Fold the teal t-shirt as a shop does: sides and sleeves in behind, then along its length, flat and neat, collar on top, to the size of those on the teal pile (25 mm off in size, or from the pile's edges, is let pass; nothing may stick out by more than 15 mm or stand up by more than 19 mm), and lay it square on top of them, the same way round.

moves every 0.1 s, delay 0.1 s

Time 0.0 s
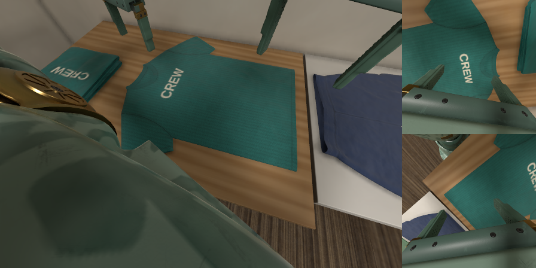C562 R537536298500600500424500565110e581489242 L454557353499600500424500565110e392520321 E540562

hold
B499501505
B496502517
B492504533
R497499499 L498499499 B488506548
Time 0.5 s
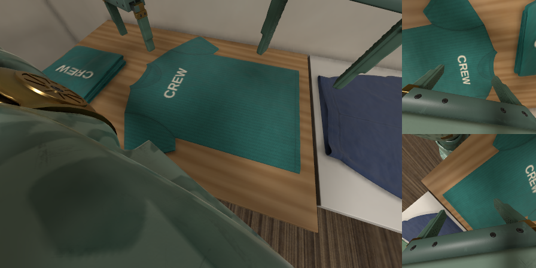C562 R537536298499600500424500565110e582489241 L454557353499600500424499565110e393520322 E540562

B485507560
B483508567
B482508570
B483508567
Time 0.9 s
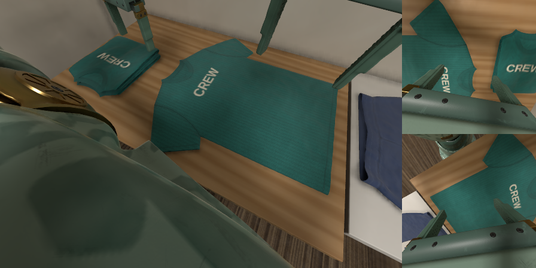C562 R537536298500600500424500565110e583489240 L454557353499600500424499565110e396520324 E540562

B485507560
B487506550
B491505537
B495503521
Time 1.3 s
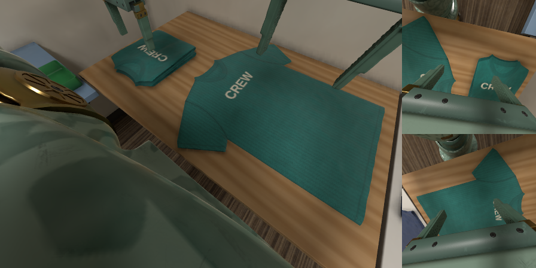C562 R537536298500600500424500565110e583489241 L455557353499600500424500565110e395520323 E540562

hold
hold
hold
hold
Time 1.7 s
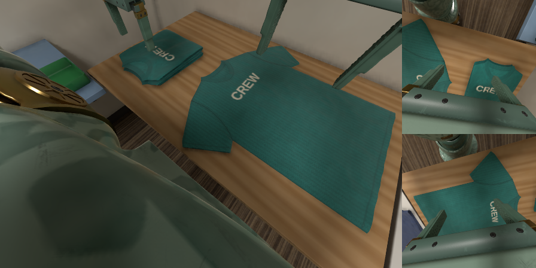C562 R537536298500600500424500565110e581489242 L454557353499600500424499565110e392520321 E540562

hold
hold
hold
R503502498500502500500 L502501500500502500500
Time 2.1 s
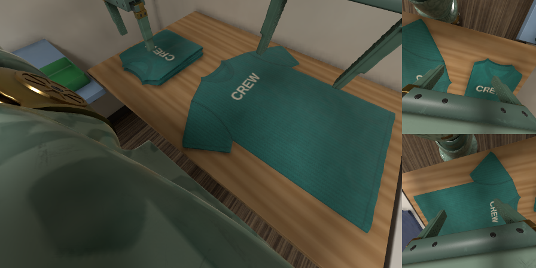C562 R537536298500600500424500565110e581489242 L454557353499600500424499565110e392520321 E540562

R507505496500504500497 L504503500500504500497e502499502
R512508494500506500500 L507505501500506500500
R516510492500508500497 L509506501500508500496
R519513491500510500500 L511509501500510500500
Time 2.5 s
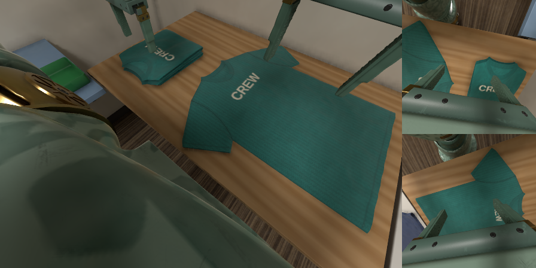C562 R540539296500600500429500570104e584490241 L457558353499600500429500570103e393520322 E540562

R522515490500511500496 L512510501500512500496
R527518488500514500500 L515512502500514500500
R529520486500515500496 L517513502500515499496
R530521485500516500500 L517514502500515499500
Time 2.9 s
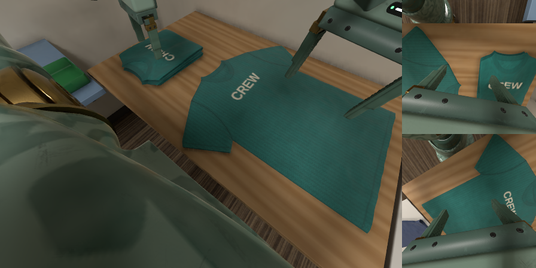C562 R551546292500600500443500582096e593494236 L462563354499600499443500582095e397518325 E540562

R530521486500516500495 L517513502501516499496
R530520486500516500500 L517514502501516499500
R530520486500515499496 L517514502500516499496
R530521486500516499500 L517514503500516500500
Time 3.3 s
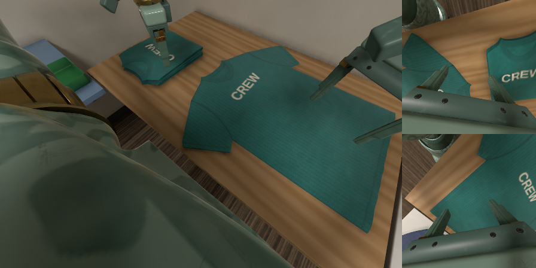C562 R564555286500600501464499593087e603500227 L469570355499600500464500593087e401514328 E540562

R531521486500516500496 L517513503500515500496
R531521486500516500500 L517513502500515499500
R530521486499516500496 L517514502501516499496
R530521486500516500500 L517514502501516499500
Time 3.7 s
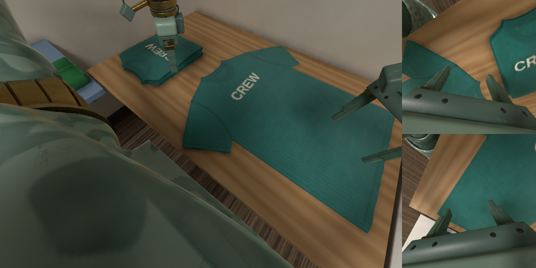C562 R577565279500600500487500599079e611506217 L477576356499600499487500599079e409511332 E540562

R530521486500515500496 L517513503500515499496
R530521486500515499500 L517513503500515500500e516502510
R530520487500516499496 L516514502500516500496
R530520487500516500500 L516514502500516499500
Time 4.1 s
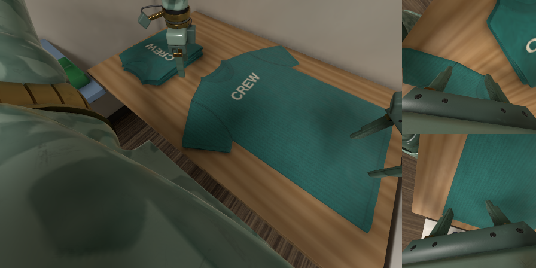C562 R590574273500600500510500599071e616513208 L484582357499600500510500599071e416510337 E540562

R530521486500516500496 L517513502500516499495
R530521486500516500500 L517513502501515499500
R531521486500516499496 L517514503501516499496
R530521486500515499500 L516514503500516500500
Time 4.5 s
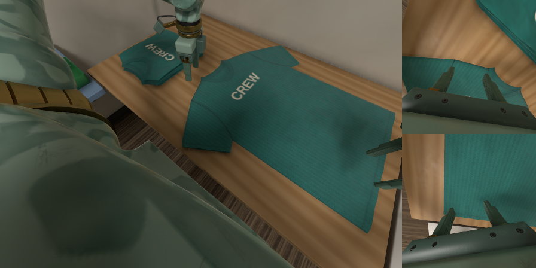C562 R603584268500600500534500594063e619519199 L492588358500600500534500594062e424511340 E540562

R529520486500515500497 L516514502500515500497
R527519487500514500500 L515512502500514499500
R525517489500513500497 L513510502500513499500
R520514491500511499500 L511509502501510499500
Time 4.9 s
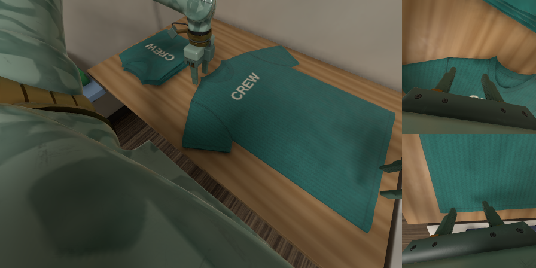C562 R615592262500600500553500584057e620525192 L498594360500600499554501584059e432513343 E540562

R516511492500509499500 L509508501501509500497
R512508494500507500500 L507505500500507500500
R509506496500505500500 L505503500500505500500
R505503498 L502502500
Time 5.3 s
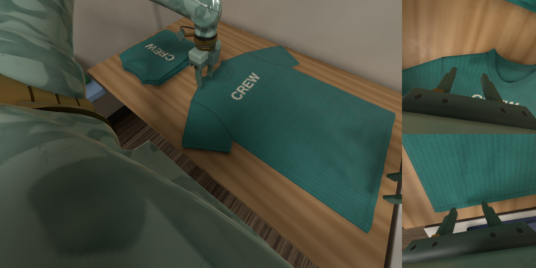C562 R622597259500600500564500577057e620528189 L502597360500600500564501577056e437514345 E540562

hold
hold
R499499499
L500499500
hold
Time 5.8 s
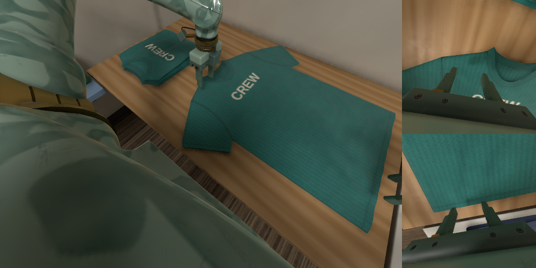C562 R623598258500600500565500576057e620528188 L503598360500600500565500576056e438515345 E540562

hold
R499499500
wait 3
R500503499 L499504500
R499508498 L498508500
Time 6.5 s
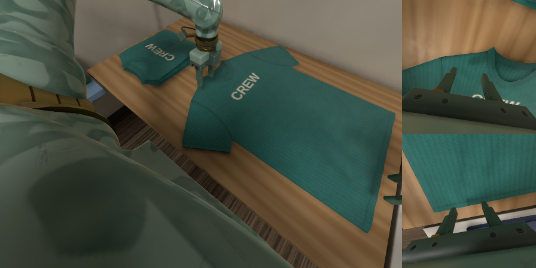C562 R622598258500600500564500576057e620528188 L503598360500600500565500576056e438515345 E540562

R499512498e500502499 L497511500e497509502
R499513498e500503500 L497513500500500499500
R499513498 L496514500
R499514498 L496514499e502503501
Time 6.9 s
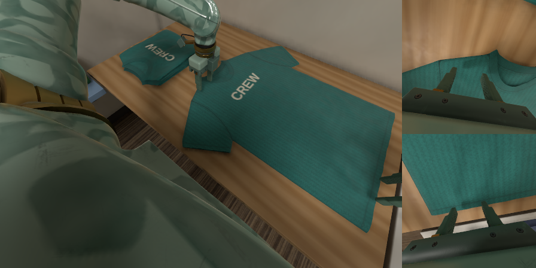C562 R622603258500600500564500576057e620530188 L502603361500600500565500576056e437518346 E540562

R500512498501501500500 L497512499e503498500
R500510498 L498509500e503498500
R499505499 L499505500
hold
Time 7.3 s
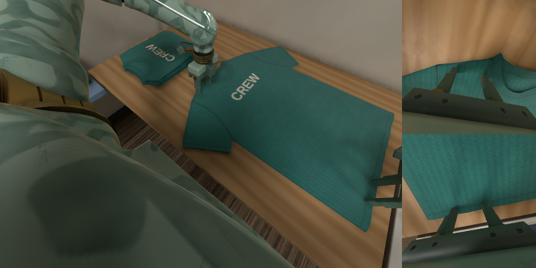C562 R622609257500600500565500576057e620532189 L501609361500600500565500576056e438519347 E540562

hold
hold
R500499499
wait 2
L499499499
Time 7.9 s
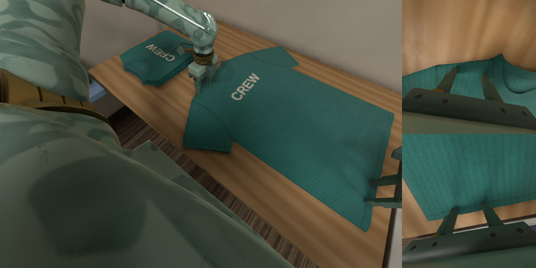C562 R622609257500600500565500576057e620533188 L501609361500600500565500576056e438519346 E540562

hold
hold
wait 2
R500501500 L500501500
R500502500 L500502500
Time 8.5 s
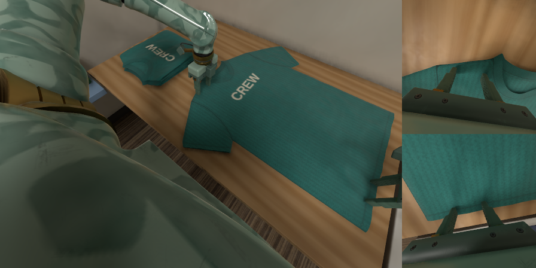C562 R622609257500600500565500576057e620533188 L501609361500600500565500576056e438519346 E540562

R499503500 L500503500
R499503499
R500502499500500500497 L499502499
R500502499500500500496 L500502499
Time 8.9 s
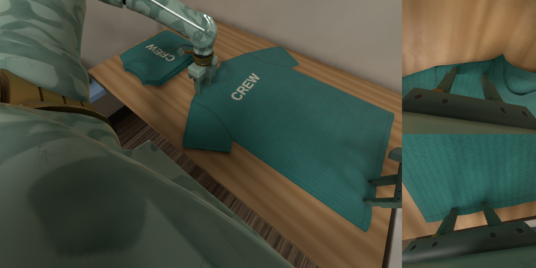C562 R622610257500600500565500576057e620533189 L501610361500600500565500576056e439520347 E540562

R499503500 L500503500
R499503500500500500503
hold
hold
hold
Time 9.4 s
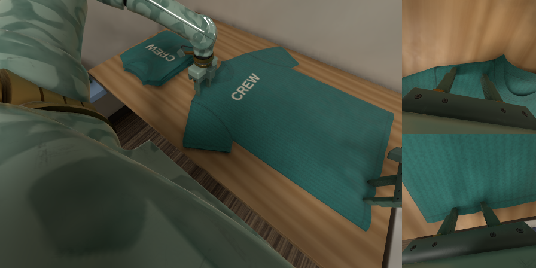C562 R622611258500600500565500576053e621533189 L501611361500600500565500576056e439520347 E540562

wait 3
R500502499 L500501500
hold
L500502500
hold
R500503500
hold
R500503499500500500496 L500502500500500500495
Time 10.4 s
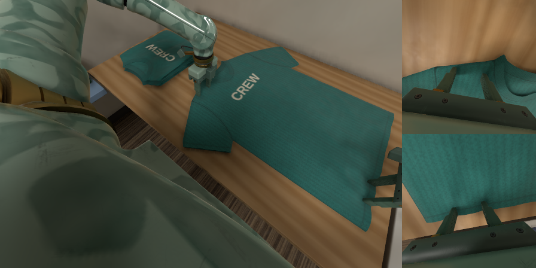C562 R623611258500600500565500576056e621534189 L501611361500600500565500576056e439520347 E540562

hold
R500502499500500500497
hold
R500503500500500500497 L499503500500500500495
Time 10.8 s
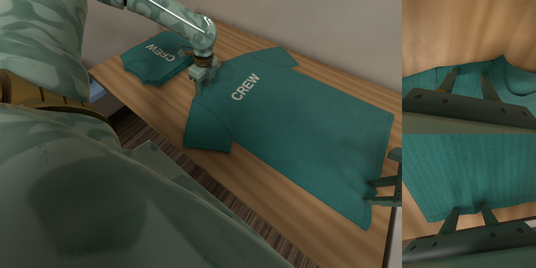C562 R623611258500600500565500576049e621533189 L501611361500600500565500576051e439520347 E540562

hold
L499502500500500500497
hold
R500503499500500500495 L500503500500500500497
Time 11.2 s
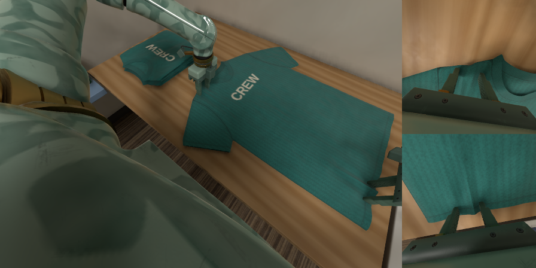C562 R623611258500600500565500576046e621533189 L501611361501600500565499576044e439520347 E540562

hold
R500502500500500500497
hold
R500503500500500500497 L499502500500500501495
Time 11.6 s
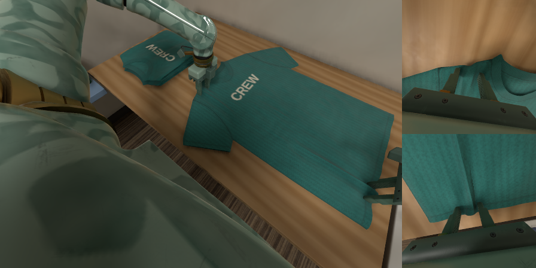C562 R623611258500600500565500576039e621533189 L501611361501600500565499576041e439520347 E540562

hold
hold
hold
L500503500
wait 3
L499502500
hold
hold
R500502499
L500503500
hold
R500503499
L499502500
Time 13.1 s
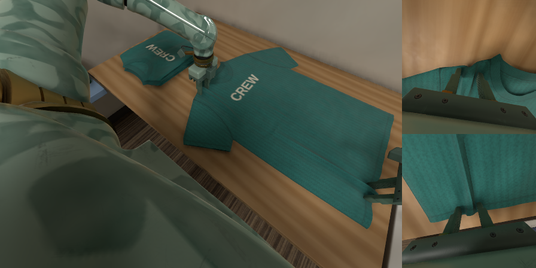C562 R623611258500600500565500576036e621533189 L501611361500600500565500576036e439520347 E540562

hold
hold
L499503500
hold
hold
hold
hold
hold
L499502500
hold
hold
L500503500
hold
hold
hold
L499502500
hold
hold
L499503500
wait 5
L499502500
hold
hold
L500503500
hold
hold
hold
L499502500
hold
hold
R500503499500500500495 L499503500500500500495
hold
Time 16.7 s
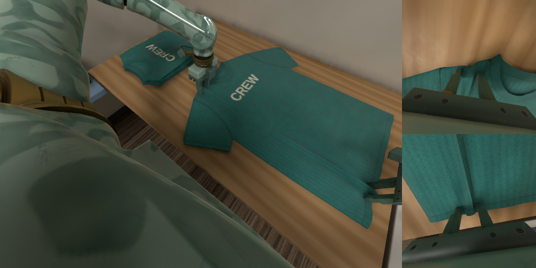C562 R622611258500600500565500576036e621533189 L501611361500600500565500576036e439520347 E540562

hold
L500502500
hold
L499503500500500500497
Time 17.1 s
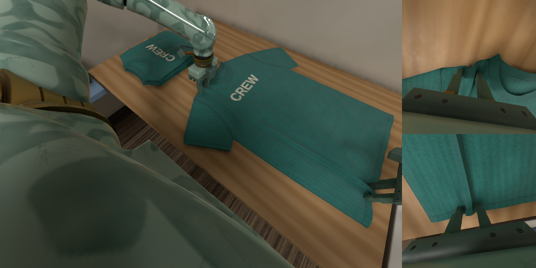C562 R623611258500600500565500576031e621534189 L501611361501600500565500576031e439520347 E540562

hold
L499502499
R500503500500500500495 L499502499500499501497
L500503500
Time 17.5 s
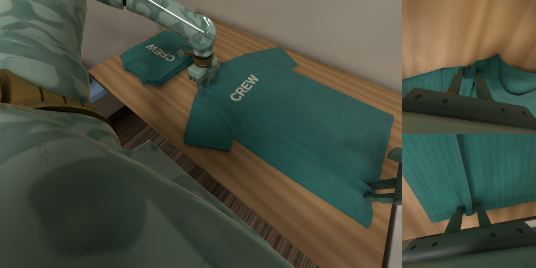C562 R622611258500600500565500576031e621533189 L501611361501600500565499576026e439520347 E540562

L500503500
R500503499500500500497
hold
L499502500
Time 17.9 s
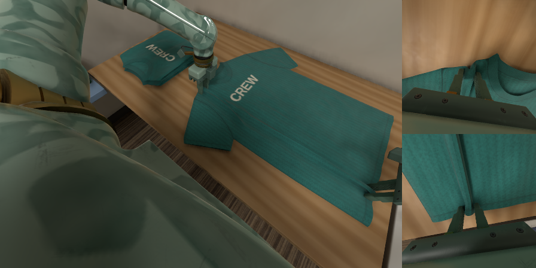C562 R623611258500600501565499576024e621534189 L501611361500600500564500577026e440520347 E540562

R500503500499500500497 L499502500500500500495
hold
hold
L500503500
R500502499500500500495 L500503500500500500495
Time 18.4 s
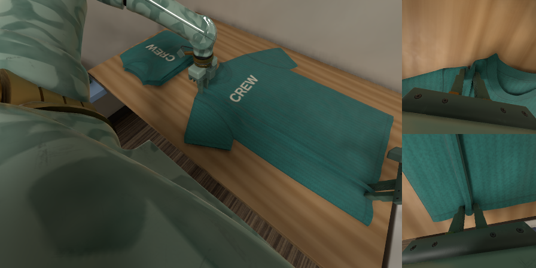C562 R623611258500600500565500576021e621533190 L501611361501600500564499577021e439520347 E540562

hold
R500503499 L499502500499500500497
hold
R500503499500500500495 L500503500500500501497
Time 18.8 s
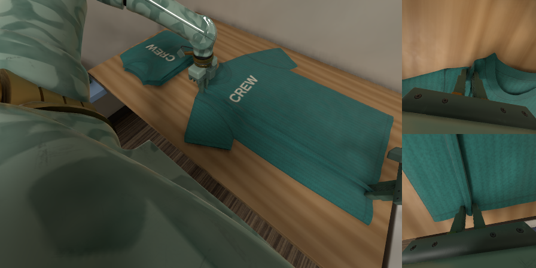C562 R622611258500600500565500576017e621533189 L501611361501600500564499576014e439520347 E540562

hold
R500503499500500501497 L499502499
hold
R500503499500500500497 L500503500500500500497
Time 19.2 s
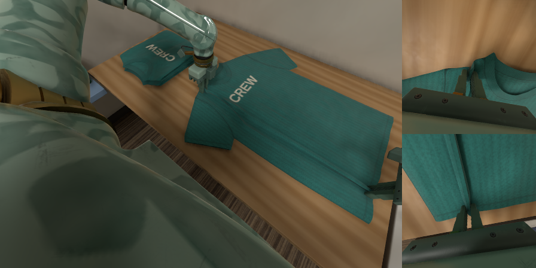C562 R623611258500600500565500576010e621534189 L501611361500600500564500576011e440520347 E540562

L500503500500500500497
L499502500500500500497
hold
R499503499
